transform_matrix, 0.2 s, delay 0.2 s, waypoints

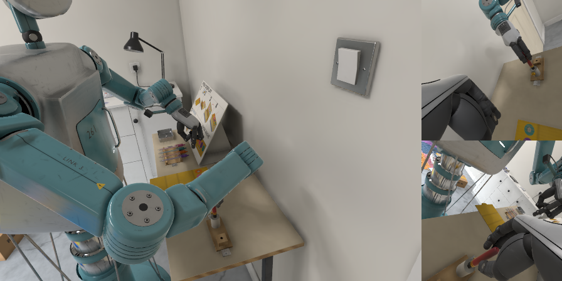R 428 -83 852, -3 6 -100, -53 85 7, 20, tips 15 30 124, 24 64 125, 7 64 125. L 386 140 923, 6 -4 -100, -82 56 -8, 0, tips 21 -44 80, 17 -48 124, 6 -44 74. Base. Camera 401 -644 1353, 6 88 -47, 99 -11 -8
right matrix: -0.849 -0.528 -0.031 0.428 -0.529 0.847 0.060 -0.083 -0.005 0.068 -0.998 0.852; gripper: 0.020; thumb: 0.015 0.030 0.124; index: 0.024 0.064 0.125; middle: 0.007 0.064 0.125
left matrix: -0.563 -0.824 0.061 0.386 -0.827 0.561 -0.045 0.140 0.003 -0.075 -0.997 0.923; gripper: 0.000; thumb: 0.021 -0.044 0.080; index: 0.017 -0.048 0.124; middle: 0.006 -0.044 0.074
base: 0.000 0.000 0.000

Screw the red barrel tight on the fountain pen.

right matrix: -0.477 -0.877 -0.060 0.427 -0.879 0.477 0.024 -0.082 0.008 0.064 -0.998 0.852; gripper: 0.019; thumb: 0.015 0.029 0.124; index: 0.024 0.065 0.125
left matrix: -0.564 -0.824 0.059 0.387 -0.826 0.562 -0.048 0.139 0.007 -0.076 -0.997 0.923; index: 0.017 -0.048 0.125
